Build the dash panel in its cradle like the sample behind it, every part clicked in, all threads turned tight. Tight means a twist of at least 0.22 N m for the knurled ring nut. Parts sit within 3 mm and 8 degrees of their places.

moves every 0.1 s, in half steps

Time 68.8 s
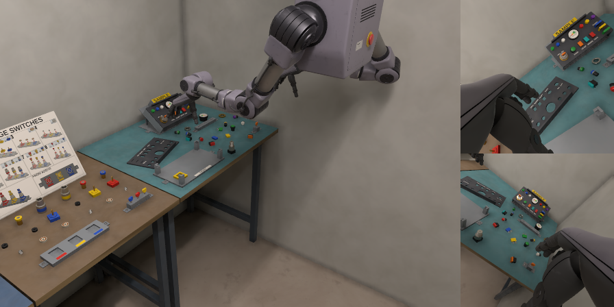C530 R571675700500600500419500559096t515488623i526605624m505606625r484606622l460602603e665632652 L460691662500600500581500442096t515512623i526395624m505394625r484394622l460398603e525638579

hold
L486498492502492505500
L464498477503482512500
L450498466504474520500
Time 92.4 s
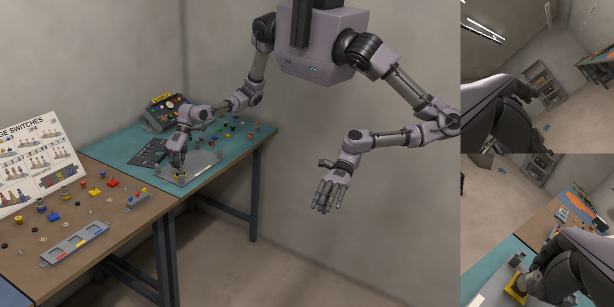C530 R454728626500600496450497413011t514531624i521558625m505557625r488543556l472540550e532676694 L574689498467577445539564566096t515512623i526395624m505394625r484394622l460398603e679644550

R504492500t505523492
R503492499
hold
hold
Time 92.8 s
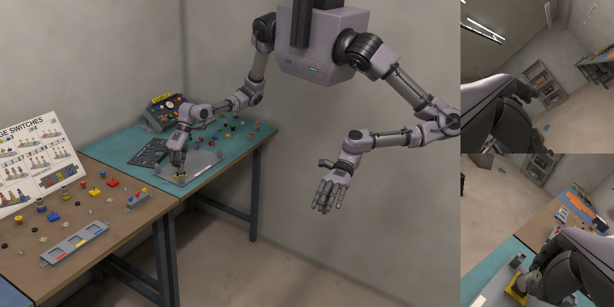C530 R455727625500600496450497413011t515531624i521558625m505557625r488543556l472540550e532676695 L575689498467577445539564566096t515512623i526395624m505394625r484394622l460398603e679644549

hold
R498500499503500503500
R498500499504500506500
R499504497502500505500
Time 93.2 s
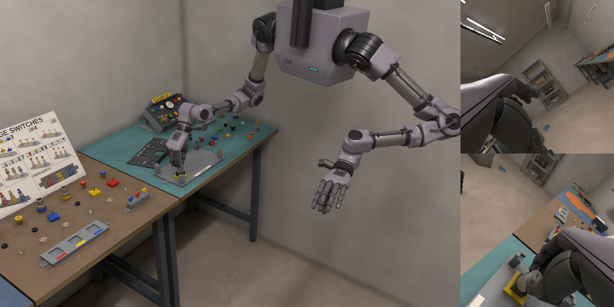C530 R455727625499600498450497413011t515531624i521558625m505557625r488543556l472540550e533676694 L574689498467577445539564566096t515512623i526395624m505394625r484394622l460398603e679644550

R500508500
R500508500
R500506500
R500504500
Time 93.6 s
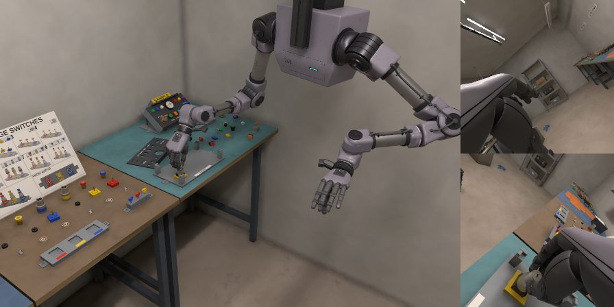C530 R455729625497600498450497413011t515531624i521558625m505557625r488543556l472540550e534677693 L575689498467577445539564566096t515512623i526395624m505394625r484394622l460398603e679644550

hold
hold
R500504500
R500506500t502517495i499489496m500494497
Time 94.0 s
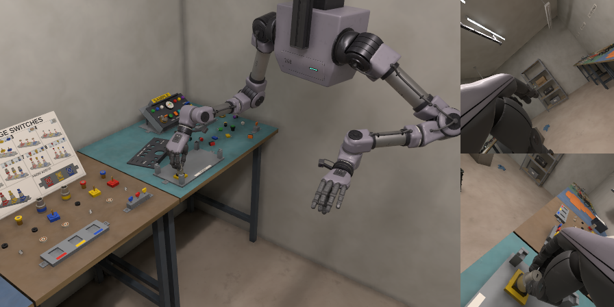C530 R455730625497600498450497413011t515531624i521558625m505557625r488543556l472540550e534677693 L575689498467577445539564566096t515512623i526395624m505394625r484394622l460398603e679644550

R500504500t501506499i500496499m500498499
Rt500499500i500501500m500501500
hold
Ri500501500m500501500
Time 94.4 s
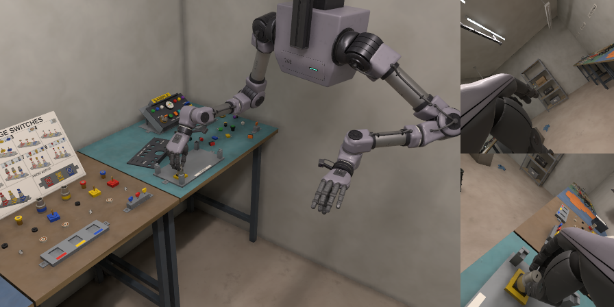C530 R455730625497600498450497413015t515529625i522560626m505559626r488543556l472540550e534677692 L575689498467577445539564566096t515512623i526395624m505394625r484394622l460398603e679644550

Rt500500499i500501500m500501500
Rt500498500i500503500m500503500
Rt500494499i501508499m500509499r500499503l500499503
Rt500492500i501508500m500510500r500498506l500499504
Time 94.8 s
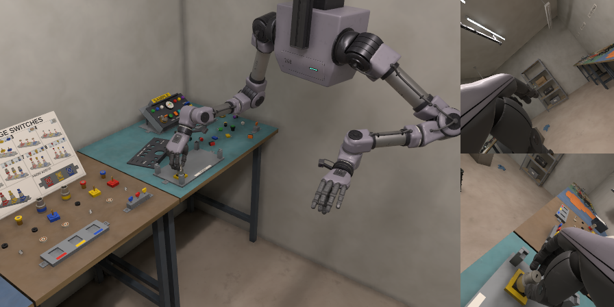C530 R455730625497600498450497413021t515527624i522563626m505562626r488543556l472540551e534677693 L575689498467577445539564566096t515512623i526395624m505394625r484394622l460398603e679644550

Rt500496500m500507500r500497507l500499504
Rt500500501r500498506l500499505
Rt500502500r500499504l500499504
Rr500500503l500499504
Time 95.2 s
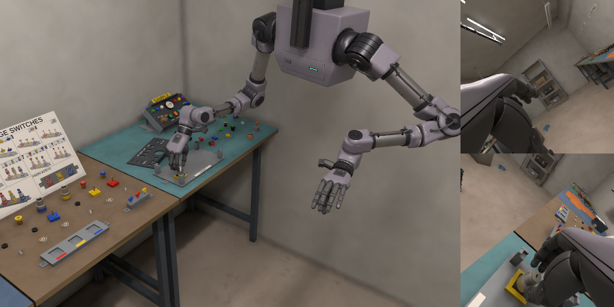C530 R455730625497600498450497413030t515524625i522569626m505569626r489540564l473538557e534677693 L575689498467577445539564566096t515512623i526395624m505394625r484394622l460398603e679644550

hold
hold
R500492500
R500482500
R500478500
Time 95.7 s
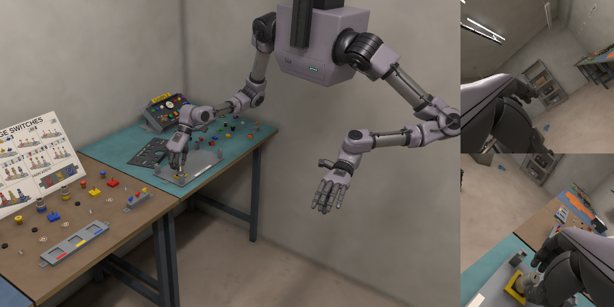C530 R455728625497600498450497413030t515524624i522569626m505569626r489540566l473538559e533676693 L575689498467577445539564566096t515512623i526395624m505394625r484394622l460398603e679644550

R500476500500498500500
R498474505503486499500
R494472513503472497500
R489478519503466497500
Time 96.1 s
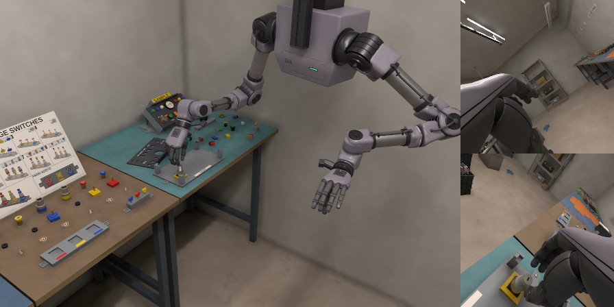C530 R454723627498600499460499408030t515524624i522569626m505569626r489540566l473538559e529674697 L575689498467577445539564566096t515512623i526395624m505394625r484394622l460398603e679644549

R489486524503464497500
R488490527505462498500
R486490531505462498500
R483490536505462498500
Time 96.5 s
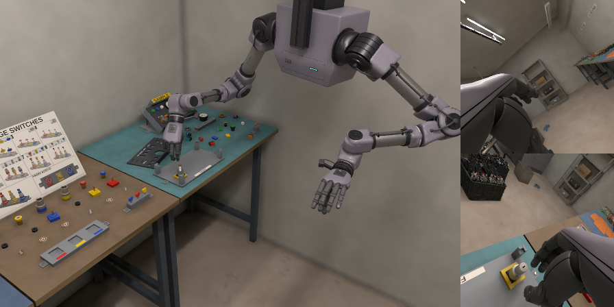C530 R452720633499600503487502401030t515524624i522569626m505569626r489540566l473538559e517668704 L575689498467577445539564566096t515512623i526395624m505394625r484394622l460398603e679644549

R483494543505464498500
R480496548504464500500
R479496550504462500500
R479496550504462500500
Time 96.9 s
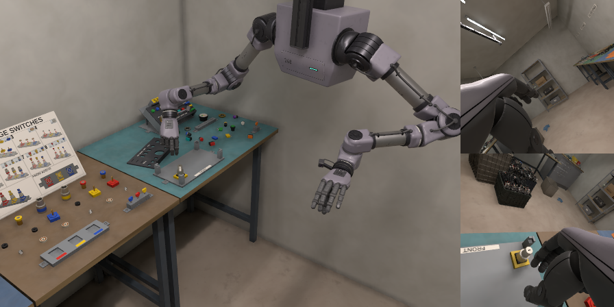C530 R448719643498600506515506401030t515524624i522569626m505569626r489540566l473538559e508661709 L575689498467577445539564566096t515512623i526395624m505394625r484394622l460398603e679644549

R479498550504464500500
R479500552504464500500
R479500552506464501500
R479502552506462501500
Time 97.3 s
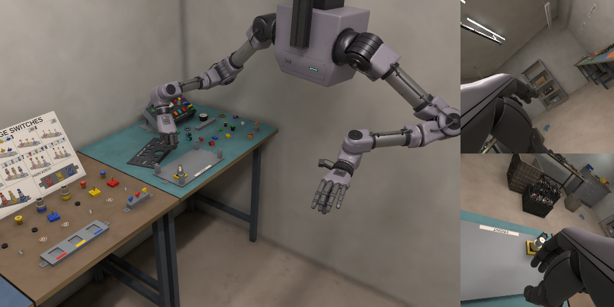C530 R443719654495600508541510409030t515524624i522569626m505569626r489540566l473538559e501656710 L574689498467577445539564566096t515512623i526395624m505394625r484394622l460398603e679644549

R481502551505462502500
R481504551505462502500
R481506551505464502500
R481510546505464502500
